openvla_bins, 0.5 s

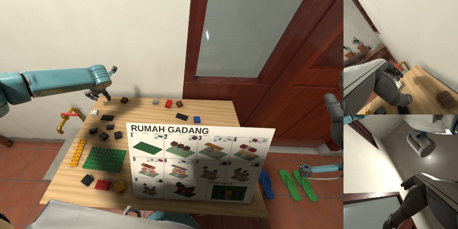R 288 -43 232, -6 -96 28, -61 -18 -77, 96, tips 15 -12 123, 21 106 124, 4 106 125. L -350 -84 683, 5 41 91, 98 15 -12, 52, tips 15 -13 124, 21 -80 125, 4 -80 125. Base. Head 10 52. Camera 585, 0 -62 -78

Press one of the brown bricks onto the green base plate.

128 128 128 128 128 128 255 128 128 128 128 128 128 128 128 128 128 128 128 128 128 128 138 128 128 128 128 128 128 128 128 128 151 150 103 128 128
